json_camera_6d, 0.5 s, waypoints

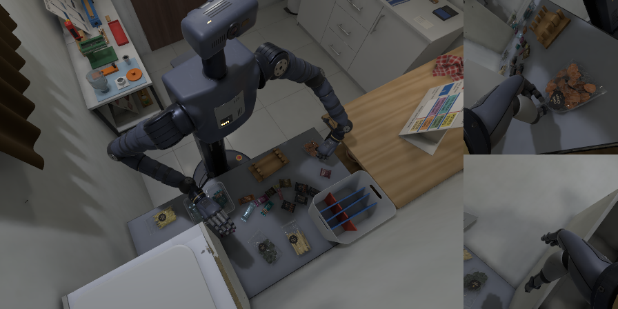R -23 278 964, 53 79 31, 45 4 -89, 96, tips 15 -12 123, 21 106 124, 4 106 125, -13 107 122, -28 104 102. L 509 10 1354, 15 55 82, 82 -53 21, 0, tips 16 -37 122, 16 -55 123, 6 -45 63, -10 -41 57, -22 -41 51. Base. Camera 1274, -3 -41 -91
{"right": {"position": [-0.023, 0.278, 0.964], "rotation": [0.717, -0.613, 0.333, 0.450, 0.042, -0.892], "gripper": 0.096, "thumb": [0.015, -0.012, 0.123], "index": [0.021, 0.106, 0.124], "middle": [0.004, 0.106, 0.125], "ring": [-0.013, 0.107, 0.122], "little": [-0.028, 0.104, 0.102]}, "left": {"position": [0.509, 0.010, 1.354], "rotation": [-0.554, -0.639, 0.533, 0.819, -0.534, 0.212], "gripper": 0.000, "thumb": [0.016, -0.037, 0.122], "index": [0.016, -0.055, 0.123], "middle": [0.006, -0.045, 0.063], "ring": [-0.010, -0.041, 0.057], "little": [-0.022, -0.041, 0.051]}, "base": [0.000, 0.000, 0.000]}

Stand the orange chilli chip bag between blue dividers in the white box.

{"right": {"position": [-0.023, 0.277, 0.964], "rotation": [0.717, -0.612, 0.333, 0.450, 0.042, -0.892], "gripper": 0.096, "thumb": [0.015, -0.012, 0.123], "index": [0.021, 0.106, 0.124], "middle": [0.004, 0.106, 0.125], "ring": [-0.013, 0.107, 0.122], "little": [-0.028, 0.104, 0.102]}, "left": {"position": [0.499, -0.023, 1.310], "rotation": [-0.554, -0.639, 0.534, 0.819, -0.533, 0.212], "gripper": 0.000, "thumb": [0.016, -0.044, 0.120], "index": [0.018, -0.046, 0.120], "middle": [0.006, -0.045, 0.063], "ring": [-0.010, -0.043, 0.056], "little": [-0.021, -0.041, 0.051]}, "base": [0.000, 0.000, 0.000]}
